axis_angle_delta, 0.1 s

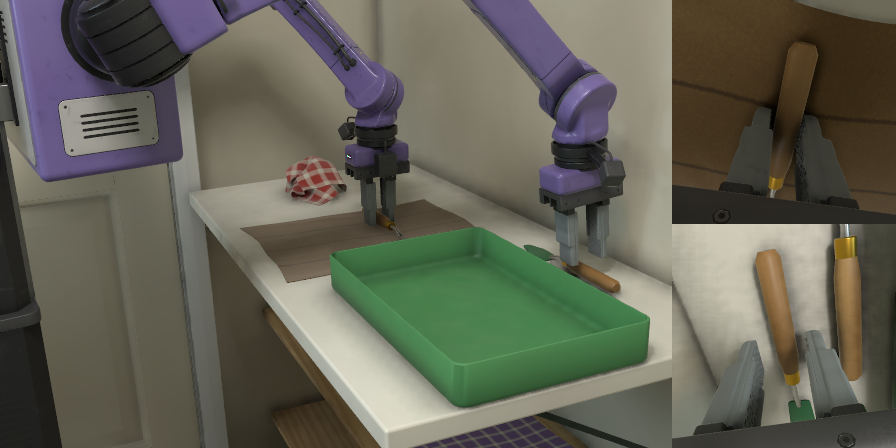R 603 -346 38, 9 -1 -100, -99 14 -9, 34. L 503 18 15, 0 0 -100, 99 -13 0, 22. Base. Camera -156 -1108 426, 43 85 -31, 88 -47 -5

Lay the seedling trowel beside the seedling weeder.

right position: 0.0 0.0 0.0
left position: 0.0 0.0 0.1; rotation: 0.06 1.00 0.00 0.1; gripper: 3.2
base: 0.0 0.0 0.0
